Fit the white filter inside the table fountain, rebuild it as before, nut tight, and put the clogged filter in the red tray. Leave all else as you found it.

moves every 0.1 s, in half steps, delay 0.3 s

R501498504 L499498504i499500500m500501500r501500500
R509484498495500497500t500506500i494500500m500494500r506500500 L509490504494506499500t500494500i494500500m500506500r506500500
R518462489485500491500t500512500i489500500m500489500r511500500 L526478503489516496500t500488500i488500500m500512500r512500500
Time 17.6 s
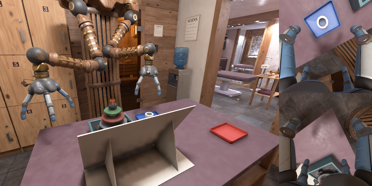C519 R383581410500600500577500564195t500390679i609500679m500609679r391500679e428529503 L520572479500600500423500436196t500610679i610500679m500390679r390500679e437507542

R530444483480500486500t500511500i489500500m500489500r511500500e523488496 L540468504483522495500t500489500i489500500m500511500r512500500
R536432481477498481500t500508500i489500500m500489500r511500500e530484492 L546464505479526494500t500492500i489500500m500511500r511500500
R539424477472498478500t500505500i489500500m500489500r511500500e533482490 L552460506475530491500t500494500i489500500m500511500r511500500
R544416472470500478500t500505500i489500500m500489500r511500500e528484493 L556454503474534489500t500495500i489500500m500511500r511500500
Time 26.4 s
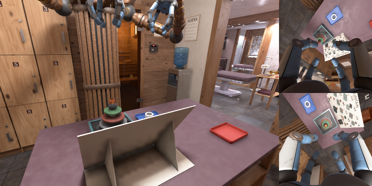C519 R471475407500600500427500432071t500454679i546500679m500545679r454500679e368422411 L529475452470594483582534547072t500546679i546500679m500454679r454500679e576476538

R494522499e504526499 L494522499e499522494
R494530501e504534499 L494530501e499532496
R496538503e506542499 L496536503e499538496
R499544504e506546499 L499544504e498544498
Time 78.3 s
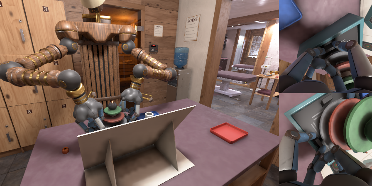C519 R455597391528594520568495427077t500446679i474500614m500543679r490500679e339530419 L485597421472594480568505427066t500543683i510498679m500458679r526500614e565549518

Lt500464481i499516499
Lt500464481i499516500
hold
hold
Rt500516503
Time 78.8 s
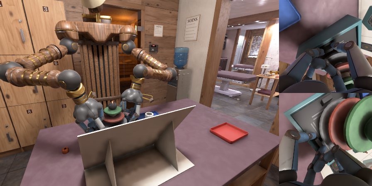C519 R455598391528594520568495427077t500446679i474500614m500543679r490500679e339530419 L486597420472594479568504427061t500538682i510494678m500458679r526500614e565549518

Rt500514504
Rt500524497
Rt500531491
Rt500532489
Rr500495501
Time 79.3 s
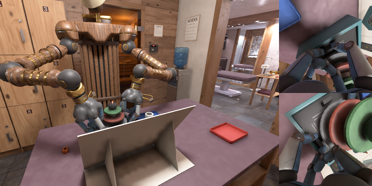C519 R454597391528594520568496427070t500453683i474500614m500543679r490500679e338530419 L486597420472594479568504427061t500538682i510494679m500458679r526500614e565549518

Rr501490501
Rr501485501
Rr500484500
hold
hold
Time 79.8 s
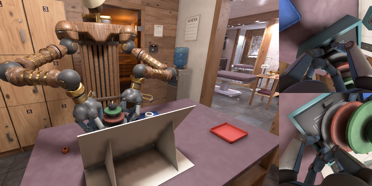C519 R454597392527594521568496427063t500460683i474500614m500543679r490505679e338530419 L486597420473594479568504427061t500538682i510494679m500458679r526500614e565549518

R500500502 L491500505
R497500509 L494498501
R496500513 L497498496
R496500513498500498500r500491498 L497498496502500502500
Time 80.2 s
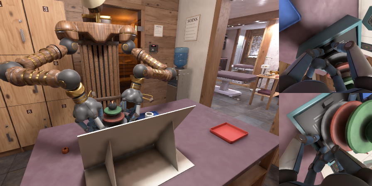C519 R454597392527594521568496427064t500459683i474500614m500543679r490503680e338530419 L486597420472594479568504427061t500538682i510494679m500458679r526500614e565549518

R496498513495496497500r501484498 L497496496505498503500i500514500
R496494511491494493500r501485497 L498494498509494505500
R497488509489496494500r503485498e484498504 L498486500509494505500i498516499
R497480507491496495500r506485498e488494502 L498480502507496505500i496516499
